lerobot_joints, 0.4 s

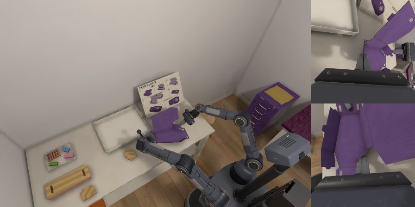R joints -19 45 -12 71 35 53 98, 617 12 63, 21 66 -72, 95 -30 0, 0. L joints 5 45 -24 52 46 80 140, 648 266 81, 29 -67 -68, -27 -74 62, 1. Torso joints 291. Base. Camera 93 715 1319, 50 -41 -76, -61 -79 3
{"right_j1.pos": -18.9, "right_j2.pos": 44.5, "right_j3.pos": -11.7, "right_j4.pos": 70.7, "right_j5.pos": 35.2, "right_j6.pos": 52.6, "right_j7.pos": 98.3, "right_grip.pos": 0, "left_j1.pos": 5.0, "left_j2.pos": 44.9, "left_j3.pos": -24.4, "left_j4.pos": 52.2, "left_j5.pos": 46.2, "left_j6.pos": 80.5, "left_j7.pos": 139.5, "left_grip.pos": 1, "t1.pos": 290.5, "forward.pos": 0.0, "left.pos": 0.0, "turn_left.pos": 0.0}

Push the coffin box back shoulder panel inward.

{"right_j1.pos": -14.1, "right_j2.pos": 45.8, "right_j3.pos": -10.6, "right_j4.pos": 69.4, "right_j5.pos": 36.3, "right_j6.pos": 54.0, "right_j7.pos": 93.9, "right_grip.pos": 0, "left_j1.pos": 4.9, "left_j2.pos": 44.8, "left_j3.pos": -24.5, "left_j4.pos": 52.3, "left_j5.pos": 46.1, "left_j6.pos": 80.3, "left_j7.pos": 139.5, "left_grip.pos": 0, "t1.pos": 290.5, "forward.pos": 0.1, "left.pos": -0.1, "turn_left.pos": 0.0}
